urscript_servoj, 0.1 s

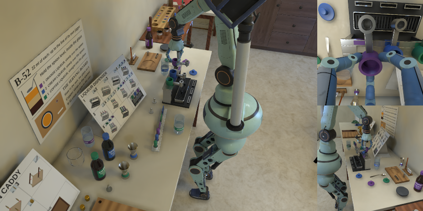R joints 30 3 124 6 49 -96, 305 -174 189, -2 2 -100, 47 88 1, 36, tips 0 -26 146, 23 13 146, -23 14 146. Torso joints 288. Base. Camera 43 1186 1094, 19 -71 -68, -96 -27 0
servoj([0.5276, 0.0541, 2.1590, 0.0977, 0.8502, -1.6715])
rq_move(190)
set_thumb([0.000, -0.026, 0.146])
set_index([0.023, 0.013, 0.146])
set_middle([-0.023, 0.014, 0.146])
set_torso([0.288])
set_base([0.000, 0.000, 0.0000])

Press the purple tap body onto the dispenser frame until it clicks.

servoj([0.5692, 0.1113, 2.1535, 0.1031, 0.7918, -1.6403])
rq_move(216)
set_thumb([0.000, 0.004, 0.130])
set_index([-0.015, -0.008, 0.119])
set_middle([0.011, -0.008, 0.121])
